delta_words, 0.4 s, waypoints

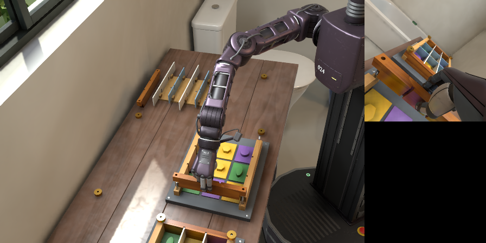R 11 979 797, 0 100 -2, -33 -2 -94, 13, tips 12 26 104, 19 51 106, 5 52 105, -9 36 47, -19 36 42. Base. Camera 1076, -5 67 74, 100 7 0

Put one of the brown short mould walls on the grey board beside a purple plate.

R left 1 down 5 tipaway 0 close 12t502518494i498490496m499492496r500500500l500500500 B500500500
